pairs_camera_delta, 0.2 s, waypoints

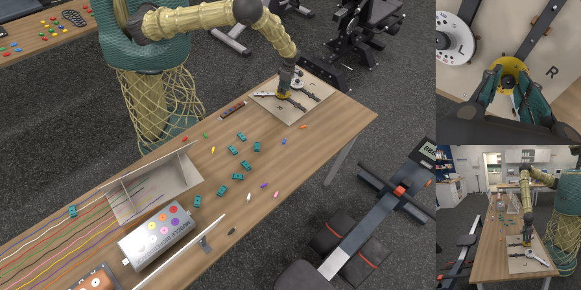R 376 -321 1731, 0 61 79, -54 66 -52, 33. Base. Camera 1232, 0 -61 -79

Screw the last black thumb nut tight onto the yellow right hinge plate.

position x=+0 y=+0 z=+0 rotation rx=+0.4 ry=-16.8 rz=-21.8 | base forward=+0 left=+0 turn_left=+0.0
